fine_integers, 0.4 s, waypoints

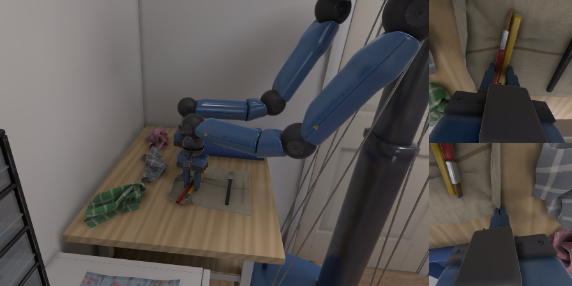R 550 -144 18, 0 0 -100, 99 -11 0, 1. L 519 13 16, 0 0 -100, -95 32 0, 27. Base. Camera 480 828 583, -3 -90 -44, -100 0 6
55019,-14394,1841,23445,20894,-22,148,51855,1300,1601,18237,-25533,-29,2701,0,0,0

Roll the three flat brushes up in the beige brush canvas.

55098,-14315,1761,23437,20901,-24,0,51906,1273,1554,18243,-25552,28,2401,-9,1,0
